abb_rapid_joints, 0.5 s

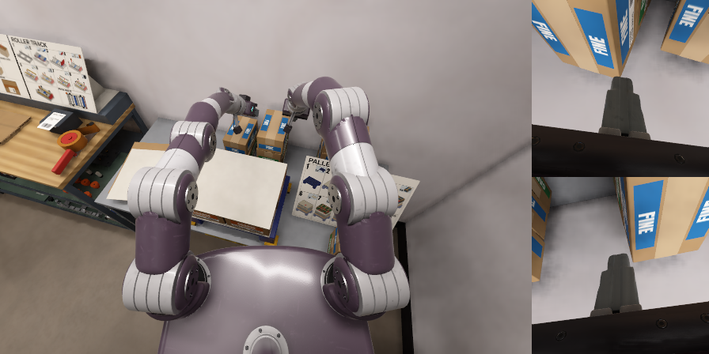R joints -9 53 7 68 -18 24 37, 686 -116 322, 50 -5 -86, 21 98 7, 0. L joints -5 53 39 25 47 34 -50, 723 43 314, 54 -45 -71, 44 87 -22, 0. Torso joints 784. Base. Head 0 58. Camera 13 0 945, 53 0 -85, 0 -100 0
T_ROB_R: MoveAbsJ [-9.3,53.0,6.6,67.6,-18.0,24.3,36.8], vmax, fine, tool0;
T_ROB_R: g_MoveTo 0.0;
T_ROB_L: MoveAbsJ [-4.8,52.7,38.9,24.7,46.9,33.8,-49.7], vmax, fine, tool0;
T_ROB_L: g_MoveTo 0.0;
Set_torso [783.8];
Set_base [0.0,0.0,0.0];
Set_head [0.0,58.1];

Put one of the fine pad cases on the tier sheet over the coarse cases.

T_ROB_R: MoveAbsJ [-9.3,53.8,8.0,67.9,-19.9,21.8,38.9], vmax, fine, tool0;
T_ROB_L: MoveAbsJ [-4.7,54.7,39.6,23.3,48.4,32.9,-51.5], vmax, fine, tool0;
Set_base [0.1,-0.1,0.0];
Set_head [-0.2,58.0];
